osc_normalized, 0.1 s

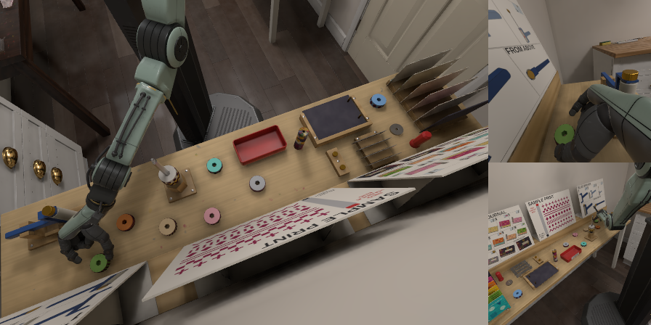R -75 -752 47, 23 -66 -72, -94 -33 0, 44, tips 19 13 149, 19 99 150, 8 53 89, -14 49 79. Base. Camera 359 -653 740, -12 34 -93, 97 22 -4

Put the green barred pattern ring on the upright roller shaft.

[0.006, -0.013, -0.045, 0.000, 0.000, 0.000, 0.24, 0.000, 0.006, 0.000, 0.000, 0.000, 0.000, 0.000, 0.000, 0.000, 0.000, 0.000, 0.000, 0.000, 0.000, 0.000]
